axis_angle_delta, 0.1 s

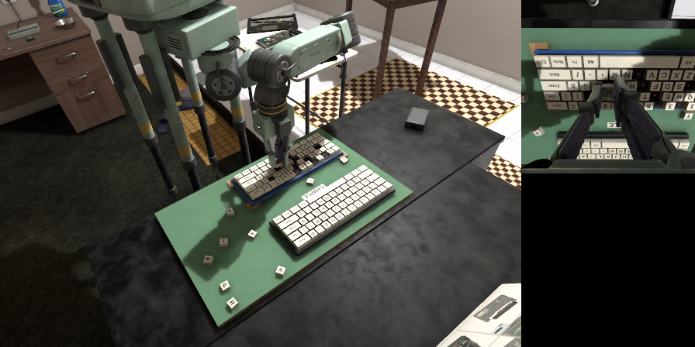R 536 -142 72, 0 0 -100, 29 96 0, 16. Base. Camera 949 -620 635, -51 51 -69, 77 63 -10

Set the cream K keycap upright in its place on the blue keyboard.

position: 0.0 0.0 -0.7; rotation: 0.25 0.03 0.97 0.1; gripper: 1.0
base: 0.0 0.0 0.0
